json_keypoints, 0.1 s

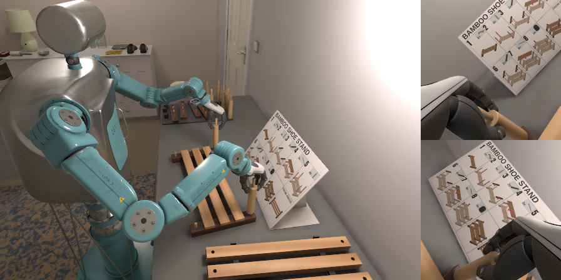R 582 -235 162, 4 -2 -100, 94 35 3, 20, tips 15 28 124, 21 61 124, 4 66 125. L 547 188 167, -1 -4 -100, -99 14 0, 23, tips 14 -26 124, 21 -64 125, 4 -64 125. Base. Camera 326 -810 767, 16 82 -55, 98 -19 0
{"right": {"points": [577.2, -232.1, 281.6, 563.5, -241.9, 161.0, 601.3, -227.9, 162.4], "thumb": [14.5, 28.0, 124.2], "index": [21.1, 60.9, 124.3], "middle": [4.5, 65.9, 124.8]}, "left": {"points": [547.9, 192.2, 286.6, 525.4, 190.7, 166.8, 568.1, 184.8, 166.6], "thumb": [14.0, -26.3, 124.4], "index": [20.9, -64.4, 125.4], "middle": [3.5, -64.2, 124.8]}, "base": [0.0, 0.0, 0.000]}

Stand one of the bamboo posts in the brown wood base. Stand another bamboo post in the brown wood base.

{"right": {"points": [577.1, -232.1, 283.6, 561.6, -242.6, 163.0, 603.2, -227.1, 164.5], "thumb": [14.5, 26.0, 124.2], "index": [21.1, 63.2, 124.3], "middle": [4.5, 68.1, 124.8]}, "left": {"points": [547.4, 193.1, 287.6, 523.1, 191.9, 167.8, 569.6, 185.4, 167.6], "thumb": [14.0, -24.3, 124.4], "index": [20.9, -67.4, 125.4], "middle": [3.5, -66.4, 124.8]}, "base": [0.0, 0.2, 0.000]}
